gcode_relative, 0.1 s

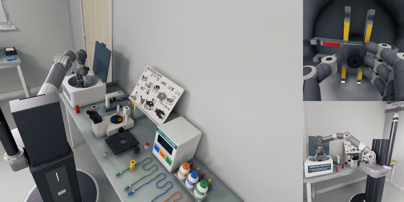R 600 -455 937, 0 -1 -100, 100 6 0, 42, tips 0 -33 176, 30 32 178, 0 31 178, -30 32 178. Base. Camera -955 36 1844, 62 -55 -56, -60 -79 12

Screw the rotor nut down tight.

G91 G1 X0.3 Y-0.3 Z-0.1 A0.2 B0.1 C10.7 S41.5
